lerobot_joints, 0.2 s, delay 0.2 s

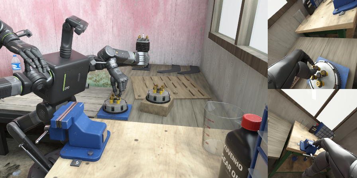R joints 164 90 -75 126 -80 103 -144, 329 -378 303, 35 0 -94, 94 1 35, 96, tips 15 -12 123, 21 106 124, 4 106 125, -13 107 122, -28 104 102. L joints 112 20 -73 118 68 -100 80, 459 -12 116, 0 0 -100, -97 22 0, 1, tips 15 -36 124, 16 -59 125, 7 -45 62, -10 -43 56, -22 -42 51. Torso joints 126. Base. Camera 1056 -906 541, -46 82 -34, 87 50 2
{"right_j1.pos": 163.5, "right_j2.pos": 90.3, "right_j3.pos": -75.4, "right_j4.pos": 125.9, "right_j5.pos": -80.4, "right_j6.pos": 102.8, "right_j7.pos": -143.7, "right_grip.pos": 100, "right_thumb_x.pos": 14.9, "right_thumb_y.pos": -12.0, "right_thumb_z.pos": 123.1, "right_index_x.pos": 21.1, "right_index_y.pos": 105.6, "right_index_z.pos": 124.2, "right_middle_x.pos": 3.9, "right_middle_y.pos": 106.3, "right_middle_z.pos": 125.3, "right_ring_x.pos": -12.5, "right_ring_y.pos": 106.7, "right_ring_z.pos": 121.6, "right_little_x.pos": -28.2, "right_little_y.pos": 104.4, "right_little_z.pos": 102.2, "left_j1.pos": 112.2, "left_j2.pos": 20.1, "left_j3.pos": -72.6, "left_j4.pos": 117.9, "left_j5.pos": 68.0, "left_j6.pos": -99.9, "left_j7.pos": 79.7, "left_grip.pos": 1, "left_thumb_x.pos": 15.3, "left_thumb_y.pos": -36.0, "left_thumb_z.pos": 124.4, "left_index_x.pos": 16.0, "left_index_y.pos": -58.8, "left_index_z.pos": 125.2, "left_middle_x.pos": 6.7, "left_middle_y.pos": -45.5, "left_middle_z.pos": 62.3, "left_ring_x.pos": -9.8, "left_ring_y.pos": -42.8, "left_ring_z.pos": 55.9, "left_little_x.pos": -22.2, "left_little_y.pos": -42.1, "left_little_z.pos": 50.7, "t1.pos": 125.5, "forward.pos": 0.0, "left.pos": 0.0, "turn_left.pos": 0.0}

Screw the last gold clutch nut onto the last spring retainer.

{"right_j1.pos": 163.6, "right_j2.pos": 90.4, "right_j3.pos": -75.4, "right_j4.pos": 125.9, "right_j5.pos": -80.4, "right_j6.pos": 102.8, "right_j7.pos": -143.7, "right_grip.pos": 100, "right_thumb_x.pos": 14.9, "right_thumb_y.pos": -12.0, "right_thumb_z.pos": 123.1, "right_index_x.pos": 21.1, "right_index_y.pos": 105.6, "right_index_z.pos": 124.2, "right_middle_x.pos": 3.9, "right_middle_y.pos": 106.3, "right_middle_z.pos": 125.3, "right_ring_x.pos": -12.6, "right_ring_y.pos": 106.7, "right_ring_z.pos": 121.6, "right_little_x.pos": -28.2, "right_little_y.pos": 104.3, "right_little_z.pos": 102.2, "left_j1.pos": 111.3, "left_j2.pos": 20.4, "left_j3.pos": -73.2, "left_j4.pos": 118.6, "left_j5.pos": 67.0, "left_j6.pos": -99.5, "left_j7.pos": 80.1, "left_grip.pos": 0, "left_thumb_x.pos": 16.1, "left_thumb_y.pos": -48.1, "left_thumb_z.pos": 120.3, "left_index_x.pos": 17.8, "left_index_y.pos": -47.4, "left_index_z.pos": 121.3, "left_middle_x.pos": 6.6, "left_middle_y.pos": -44.9, "left_middle_z.pos": 63.0, "left_ring_x.pos": -10.0, "left_ring_y.pos": -42.6, "left_ring_z.pos": 56.1, "left_little_x.pos": -21.9, "left_little_y.pos": -42.2, "left_little_z.pos": 50.6, "t1.pos": 125.5, "forward.pos": 0.0, "left.pos": 0.0, "turn_left.pos": 0.0}
